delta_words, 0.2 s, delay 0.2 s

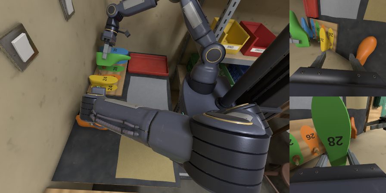R -166 464 625, -19 76 -62, -2 -64 -77, 52. L -146 490 355, -17 73 66, -2 67 -74, 72. Base. Camera 1414, 8 78 62, 100 -10 0

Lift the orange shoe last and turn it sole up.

R left 38 down 15 away 95 tipaway 27 tipright 1 close 10 L left 41 down 26 near 21 tipnear 26 B500500500
